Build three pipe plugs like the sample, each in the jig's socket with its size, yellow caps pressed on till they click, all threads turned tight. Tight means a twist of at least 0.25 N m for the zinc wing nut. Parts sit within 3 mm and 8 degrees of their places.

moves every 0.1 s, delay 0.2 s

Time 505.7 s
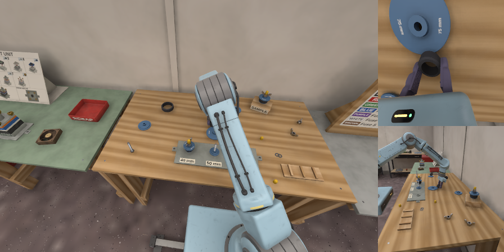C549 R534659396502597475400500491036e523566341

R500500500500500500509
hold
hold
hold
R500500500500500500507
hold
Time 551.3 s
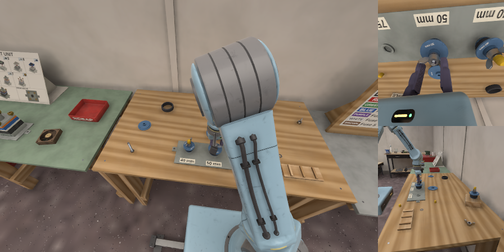C549 R532642352500600500402500518032e514532299

R506500506500556500500e472517503
R505500505500547500500
R501497501500509500500
R497493497500466500500
R496491494500447500500
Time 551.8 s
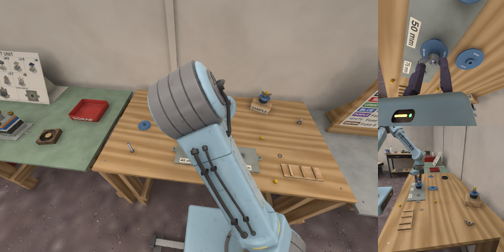C549 R534642355500600500455500589032e504538300

R495491494500443500500
R496494493501443500500e526484493
R498498493501445501500e524488496
R500500492500445500500e524490498
R502500492500445500500e524491499
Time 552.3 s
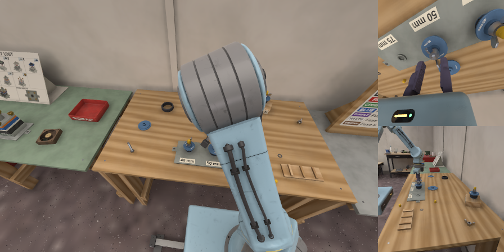C549 R532639353500600500402500522032e516530297

R503499493500445501500e523492499
R505500494500445500500
R506500495500445500500
R506500496500444501500
R507499498500444501500
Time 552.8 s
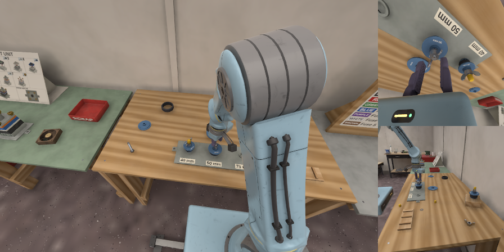C549 R533639349500600500440500420032e531525296

R508500500501445501500
R508500501501445501500e515498503
R507501502500449500500
R504507502500468500500
R502513501500489500500
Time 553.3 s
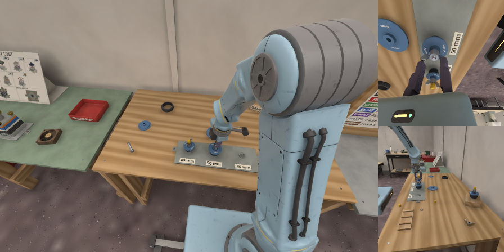C549 R537639348500600500540500408032e541524298

R500510500
hold
hold
hold
R497500499500524500500
